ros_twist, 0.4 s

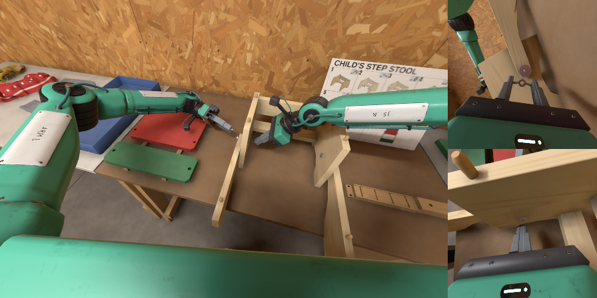R 547 -98 86, 14 60 -79, 97 -23 0, 0. L 599 14 92, -51 -84 -18, 51 -12 -85, 39. Base. Camera 132 4 537, 63 4 -77, 6 -100 0

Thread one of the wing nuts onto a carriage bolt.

right_twist: {linear: {x: 0.000, y: -0.001, z: 0.000}, angular: {x: 0.00, y: 0.00, z: 0.00}}
right_gripper: {position: 0.000}
left_twist: {linear: {x: 0.001, y: -0.004, z: 0.000}, angular: {x: 0.00, y: 0.00, z: 0.00}}
left_gripper: {position: 0.029}
cmd_vel: {linear: {x: 0.000, y: 0.000}, angular: {z: 0.000}}
